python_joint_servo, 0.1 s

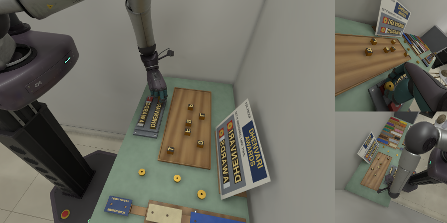R joints -34 78 30 88 99 -68 -13, 387 294 51, 1 0 -100, 58 -81 1, 17, tips 15 28 124, 24 58 126, 6 61 125, -10 43 56, -22 42 51. Torso joints 866. Base. Camera 546 -294 610, -14 67 -73, 98 22 1
arm.servo_j([-0.593, 1.365, 0.523, 1.542, 1.732, -1.191, -0.229])
arm.gripper.move(0.017)
arm.move_thumb(0.015, 0.028, 0.124)
arm.move_index(0.024, 0.058, 0.126)
arm.move_middle(0.006, 0.061, 0.125)
arm.move_ring(-0.010, 0.043, 0.056)
arm.move_little(-0.022, 0.042, 0.051)
torso.move(0.866)
base.move(0.000, 0.000, 0.000)

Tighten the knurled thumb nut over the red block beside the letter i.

arm.servo_j([-0.550, 1.437, 0.593, 1.338, 2.019, -1.338, -0.078])
arm.gripper.move(0.002)
arm.move_thumb(0.018, 0.049, 0.117)
arm.move_index(0.022, 0.051, 0.122)
arm.move_middle(0.005, 0.054, 0.121)
arm.move_little(-0.021, 0.042, 0.051)
